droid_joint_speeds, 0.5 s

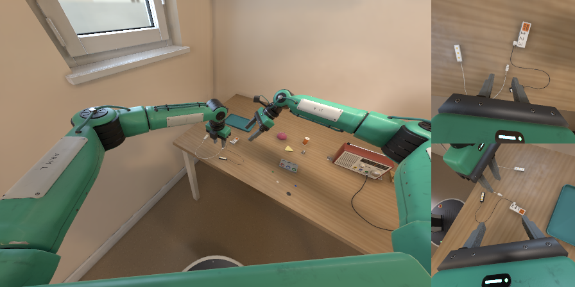R joints 87 48 -91 84 -63 65 -57, 673 -210 110, 3 56 -83, 100 -5 0, 83. L joints 89 8 -98 75 87 -73 27, 663 -64 56, 13 -10 -99, -65 -76 -1, 40. Torso joints 527. Camera 139 -8 562, 72 -5 -69, -7 -100 0

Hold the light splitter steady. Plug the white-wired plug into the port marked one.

[-0.13, 0.02, -0.25, 0.24, -0.55, -1.11, 1.17, 0.25, -0.05, -0.04, -0.01, -0.04, -0.03, 0.05, -0.05, 0.64, 0.001]
